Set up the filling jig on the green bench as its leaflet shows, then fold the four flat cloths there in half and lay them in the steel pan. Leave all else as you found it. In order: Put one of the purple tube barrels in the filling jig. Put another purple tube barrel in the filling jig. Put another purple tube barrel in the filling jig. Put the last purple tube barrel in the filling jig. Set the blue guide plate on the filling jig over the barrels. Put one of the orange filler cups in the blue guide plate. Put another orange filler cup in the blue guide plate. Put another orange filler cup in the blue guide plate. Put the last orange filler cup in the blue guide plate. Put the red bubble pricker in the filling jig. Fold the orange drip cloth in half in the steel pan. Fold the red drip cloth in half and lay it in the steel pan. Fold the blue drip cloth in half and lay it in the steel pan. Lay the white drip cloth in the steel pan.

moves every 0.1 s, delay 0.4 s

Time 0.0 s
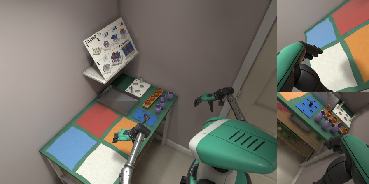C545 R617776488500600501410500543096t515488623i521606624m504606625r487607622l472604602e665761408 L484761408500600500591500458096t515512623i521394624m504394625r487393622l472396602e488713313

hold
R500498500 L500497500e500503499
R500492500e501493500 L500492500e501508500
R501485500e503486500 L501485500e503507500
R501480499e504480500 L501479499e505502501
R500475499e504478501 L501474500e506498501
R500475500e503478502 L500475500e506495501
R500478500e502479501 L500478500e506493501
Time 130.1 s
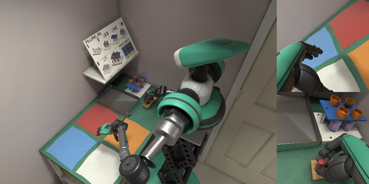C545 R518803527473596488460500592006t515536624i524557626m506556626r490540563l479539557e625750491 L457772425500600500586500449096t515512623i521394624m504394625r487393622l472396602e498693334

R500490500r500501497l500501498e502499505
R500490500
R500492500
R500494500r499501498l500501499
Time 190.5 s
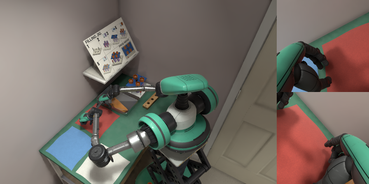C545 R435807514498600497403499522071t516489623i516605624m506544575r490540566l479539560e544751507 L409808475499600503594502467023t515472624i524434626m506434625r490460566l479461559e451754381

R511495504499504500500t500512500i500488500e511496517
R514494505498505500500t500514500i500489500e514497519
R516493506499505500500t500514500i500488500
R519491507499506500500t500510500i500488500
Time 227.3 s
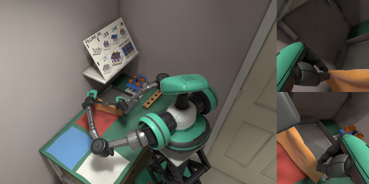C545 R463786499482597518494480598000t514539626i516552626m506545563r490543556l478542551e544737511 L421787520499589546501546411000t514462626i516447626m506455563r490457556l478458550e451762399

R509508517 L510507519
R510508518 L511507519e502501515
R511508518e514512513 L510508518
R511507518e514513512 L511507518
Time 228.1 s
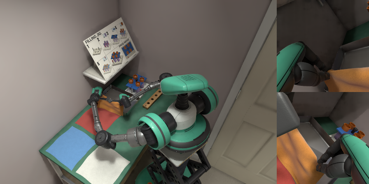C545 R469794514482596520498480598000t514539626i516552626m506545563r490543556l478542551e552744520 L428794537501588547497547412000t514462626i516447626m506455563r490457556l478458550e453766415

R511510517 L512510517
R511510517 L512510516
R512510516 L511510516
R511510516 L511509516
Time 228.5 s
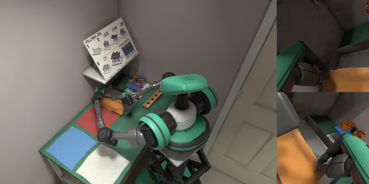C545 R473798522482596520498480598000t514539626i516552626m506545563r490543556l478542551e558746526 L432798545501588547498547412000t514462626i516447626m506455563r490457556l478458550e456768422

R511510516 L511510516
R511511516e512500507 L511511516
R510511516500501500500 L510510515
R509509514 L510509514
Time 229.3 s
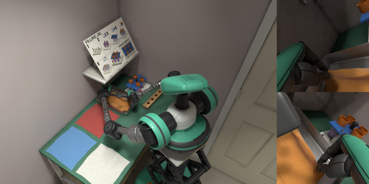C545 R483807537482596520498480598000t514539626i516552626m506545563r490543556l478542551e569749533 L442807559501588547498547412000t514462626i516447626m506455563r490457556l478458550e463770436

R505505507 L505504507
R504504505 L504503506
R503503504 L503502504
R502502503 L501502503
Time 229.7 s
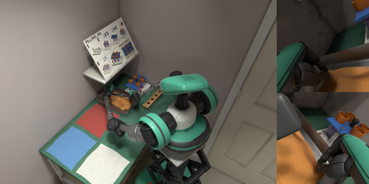C545 R486811542483597520498480598000t514539626i516552626m506545563r490543556l478542551e573750535 L445812564501588547498547412000t514462626i516447626m506455563r490457556l478458550e468770442

hold
L501500500
hold
hold
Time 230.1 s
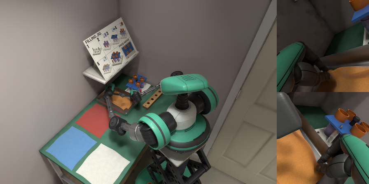C545 R488813544483597520498480598000t514539626i516552626m506545563r490543556l478542551e575751535 L447813567501588547498547412000t514462626i516446626m506455563r490457556l478458550e470770445

hold
hold
L500499500
hold
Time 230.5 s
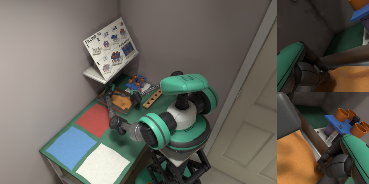C545 R488813545483597520499480598000t514539626i516552626m506545563r490543556l478542551e575751536 L447814567501588547498547412000t514462626i516446626m506455563r490457556l478458550e470770445

R500499499
L500499499
R500498499 L499499499
L499499499
hold
R500499500
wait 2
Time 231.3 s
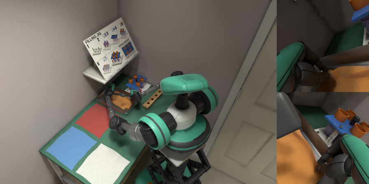C545 R488813544483597520498480598000t514539626i516552626m506545563r490543556l478542551e575751535 L447813567501588547498547412000t514462626i516446626m506455563r490457556l478458550e470770445

hold
R499497499 L500496499
R499494499 L500493499
R499490498e499492502 L499490498
R500488498 L499488498
R500487498 L499488498
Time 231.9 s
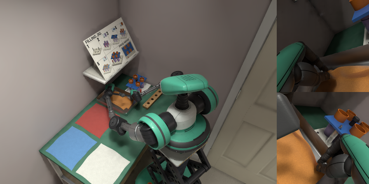C545 R488813544483597520499480598000t514539626i516552626m506545563r490543556l478542551e575751536 L447813567501588547498547412000t514462626i516446626m506455563r490457556l478458550e470770445

R499488499 L500488498
R499490499 L500489498
R500492499 L499491499
R500495499
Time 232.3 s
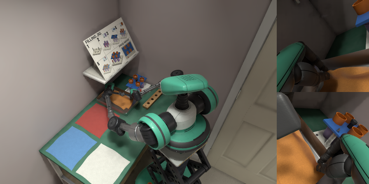C545 R487809544483596520498480598000t514539626i516552626m506545563r490543556l478542551e575748536 L446809566501588547498547412000t514462626i516447626m506455563r490457556l478458550e468769443

hold
hold
hold
R501503501 L501502500
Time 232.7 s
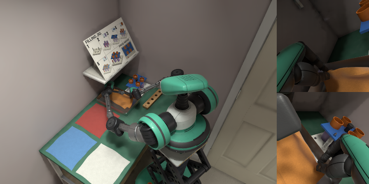C545 R487805543483596520499480598000t514539626i516552626m506545563r490543556l478542551e575747536 L446805566501588547498547412000t514462626i516447626m506455563r490457556l478458550e466768442

R501506502 L502505501
R502509502 L502509503
R502510502 L502510503
R502511503 L502511503
R502511503 L502511503
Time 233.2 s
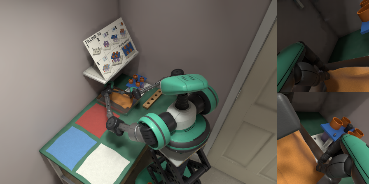C545 R487805543483597520499480598000t514539626i516552626m506545563r490543556l478542551e575747536 L446805566501588547498547412000t514462626i516447626m506455563r490457556l478458550e466768442

R502509502 L502509502
R502507502 L501507501
hold
hold
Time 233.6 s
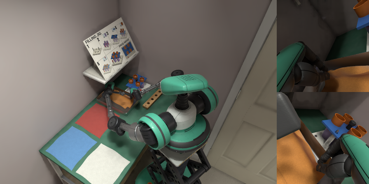C545 R488809544483597520499480598000t514539626i516552626m506545563r490543556l478542551e575749536 L447809567501588547498547412000t514462626i516447626m506455563r490457556l478458550e469769444

L500500500
hold
hold
Rt502512496i502490497m500500501r500500501l500500501 L500499500t502487496i502511496m500500501r500500501l500500501
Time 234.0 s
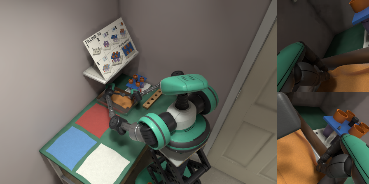C545 R488812545483597520499480598000t514539626i516552626m506545563r490543556l478542551e576750536 L447813568501588547498547412000t514462626i516446626m506455563r490457556l478458550e470770446

Rt502501498i500501499m500499505r500499502l501499503 L500499499t501498498i500500499m500501505r500501502l501502502
R499500499t502489499i499514500m500498510r500499505l501498507 Lt501511499i499488500m500499507r500501505l501503505
Rt501486499i498519500m500500508r500498505l500498505 Lt501515499i499488499m500501509r500502505l501502508
Rt500486499m500500506l500499503 L500499500t500516499i499484499
Rt500492500r500500502l500500502 Lt500508500i500491500m500501504r500500502
Rr500500502 Li500496500r500500502
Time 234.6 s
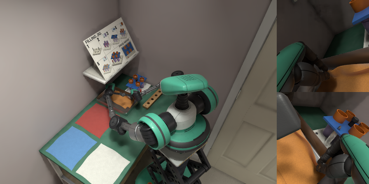C545 R488812545483597520499480598000t514538626i517551626m506545564r490543557l478541552e576750536 L447813568501588547498547412000t514461625i516445626m506456564r490457557l478459551e470770446

Rm500500501r500500502l501500502 Lr500500502
Rr500500502 Lr500500502
Rr500500502 Lr500500502
hold
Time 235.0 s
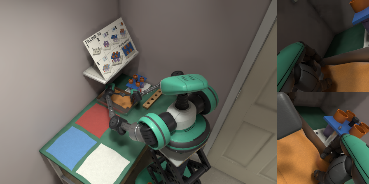C545 R488812545483597520499480598018t515524624i515569626m506544573r490541562l478539557e575751536 L447812568501588547498547412018t515476624i515430625m506457573r490459562l479461559e470770445

R500499499r500499501 L499499499r500501501
R500498498r500499501 L499499498r500501501
R499498498 L499499498
R499499498e498496500 L499499498
hold
R500499499
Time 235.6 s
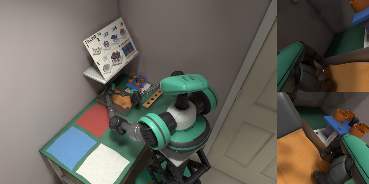C545 R488812545483597520499480598019t515523625i515570626m506544574r490541565l479539559e575751536 L447812568501588547498547412019t515477625i516430625m506456574r490459565l479461559e470770445

hold
hold
R500500500
hold
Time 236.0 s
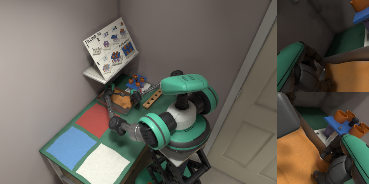C545 R488812544483596520499480598019t515523625i515570626m506544574r490540566l479539559e575750536 L447812567501588547498547412019t515477625i516430625m506456574r490460566l479461559e470770445

R500498500 L500498499e497496499
R500496499 L500495499
R499493499 L499492498
R499491498 L499492498
R499488498 L499489498
R500488499 L500488498
R500490499 L499490498
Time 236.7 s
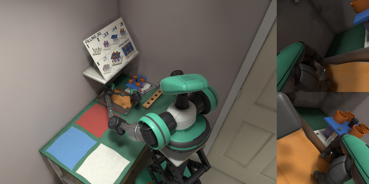C545 R488811544483597520499480598019t515523625i515570626m506544574r490540566l479539559e575749536 L447811567501588547498547412019t515477625i516430625m506456574r490460566l479461559e469769444

R499492499 L499492499
R499494499 L500494500
L500497500
hold
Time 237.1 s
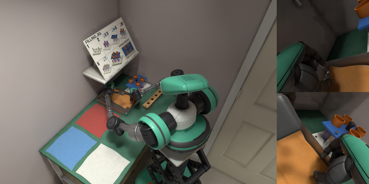C545 R487807543483596520499480598019t515523625i515570626m506544574r490540566l479539559e575747536 L446807566501588547498547412019t515477625i516430625m506456574r490460566l479461559e467768442

hold
hold
R500500499t500503499i500497499 L499499497t500505500i499495500
R500500498t500508499i501493499m500500498r500500499l500500499 L497499495500500499500t500511500i499489500
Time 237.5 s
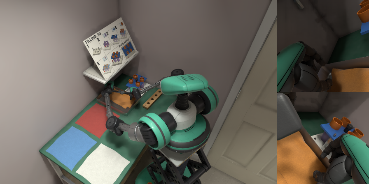C545 R487804543483597520499480598019t515523625i515570626m506544574r490540566l479539559e575747536 L446805566501588547498547412019t515477625i516430625m506456574r490460566l479461559e466767442

R500499497499501500500t500502500i500498500m500499500r500500501l500500501 L494498491
R499499496t500504499i500496499m500500499r500500499l500500499 L493497489500501499500i500494500
R499499496499502500500t500498500i500502500m500500501r500500501l500500501 L491497486
R499499495499502500500 L489497483500501498500
R499499494498503500500t500498501 L486496479
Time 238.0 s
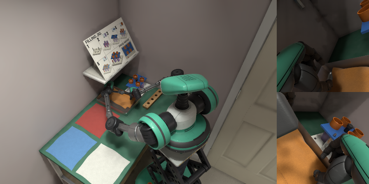C545 R487804543483597520499480598015t515526624i515567625m507544574r490540566l479539559e574747536 L445804565501588547498547412025t515481625i515425626m506456574r490460566l479461559e465768441

R498499494498503499500 L485495476499501498500
R498499494498503499500 L484495473499499498500
R498499494498504499500 L483497471499498498500
R498500494498504499500 L482497470498496498500e487496471
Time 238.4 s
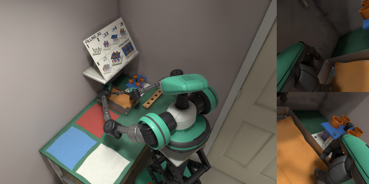C545 R487804541483597518501482598013t515527624i516567625m507544574r490540566l478539560e573747535 L441803559503588547498547412035t515488625i515419625m506456574r490460566l479461559e462768435

R498500494498504499500 L483498470497494499500
R499500495497505499500 L484498470497494499500
R499500495497505499500 L484499469497494499500
R499501496498504499500 L485499470496492499500
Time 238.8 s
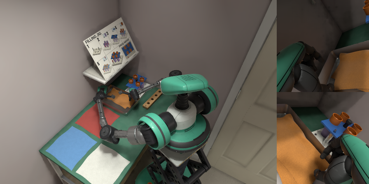C545 R486804538485598516506485599014t515526624i516567625m507544574r490540566l478539560e571748534 L435802547505589546500546411035t515488625i515419625m506456574r490460566l479461559e458769424

R499502497498504499500 L487499471496490498500
R499502497498504498500 L489500473495488498500
R499502498498504498500 L490501475494487498500
R499501498498503498500e494498496 L492502476494486498500
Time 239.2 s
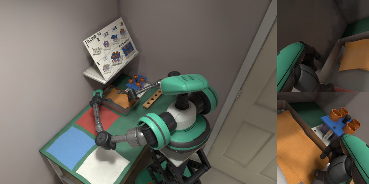C545 R485804536488598513513488598014t515526624i516567625m507544574r490540566l478539560e568749532 L427801533502590543509543410035t515488625i515419625m506456574r490460566l479461559e453767411

R499502498497503497500 L493501476494485498500
R500502499497504497500 L492501476494485497500
R500502499498504498500 L492501476494485497500
R500502499498503498500 L492501476494485498500
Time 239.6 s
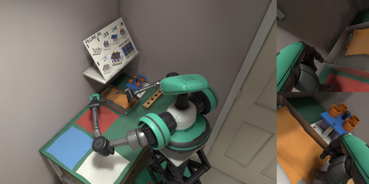C545 R485805535491599511519491598014t515526624i516567625m507544574r490540566l478539560e565750530 L422801521497593536526536410035t515488625i515419625m506456574r490460566l479461559e451763400

R500502499498503497500 L492500476494484498500
R500502499498504497500 L492502476494484498500
R500502499498504497500 L492502476494485497500
R500503499497504498500 L492503476494485497500
